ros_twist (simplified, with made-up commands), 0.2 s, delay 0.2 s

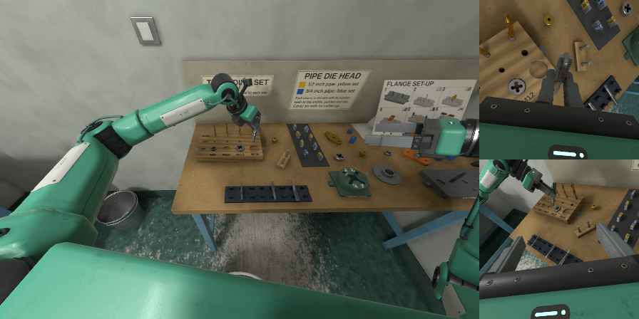R 493 -269 1170, 49 77 -41, 77 -60 -22, 110. L 657 30 1032, 28 -48 -83, -61 -75 23, 14. Base. Head 9 47. Camera 134 12 1412, 67 11 -73, 16 -99 0

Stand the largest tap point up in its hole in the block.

right_twist: {linear: {x: 0.001, y: 0.002, z: 0.000}, angular: {x: 0.00, y: 0.00, z: 0.00}}
right_gripper: {position: 0.110}
left_twist: {linear: {x: 0.109, y: 0.008, z: -0.137}, angular: {x: -0.41, y: -0.82, z: -0.51}}
left_gripper: {position: 0.000}
cmd_vel: {linear: {x: 0.000, y: 0.000}, angular: {z: 0.00}}
head: {pan: 0.00, tilt: 0.00}
